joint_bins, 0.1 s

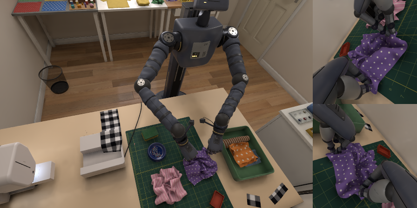R joints 67 43 -73 68 82 -48 -6, 674 -253 803, -4 6 -100, 88 47 0, 0, tips 14 40 126, 17 51 126, 6 45 63, -10 43 56, -22 42 51. L joints 70 -4 -85 46 49 -44 28, 681 -115 774, 9 1 -100, -84 54 -8, 0, tips 13 -42 125, 16 -53 126, 6 -45 62, -10 -43 56, -22 -42 51. Torso joints 628. Base. Camera 874 -573 1677, -54 23 -81, 28 96 8

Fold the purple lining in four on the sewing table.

128 128 128 127 128 128 128 0 128 128 128 128 128 128 128 128 128 128 128 128 128 128 128 129 129 128 131 128 126 130 1 128 128 128 128 128 128 128 128 128 128 128 128 128 128 128 129 128 128 128
